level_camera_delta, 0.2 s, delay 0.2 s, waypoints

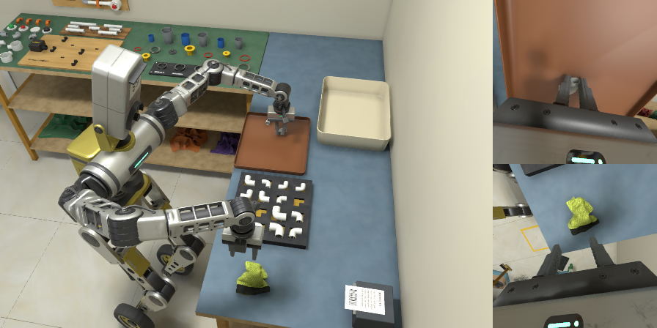R -27 1108 675, 0 100 0, 98 0 -19, 55. L 124 1261 1371, 0 100 0, -99 0 10, 17. Base. Camera 1292, -1 73 68, 100 2 0

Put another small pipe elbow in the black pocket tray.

R501501500500500500500 L503449470500501500483 B500500500
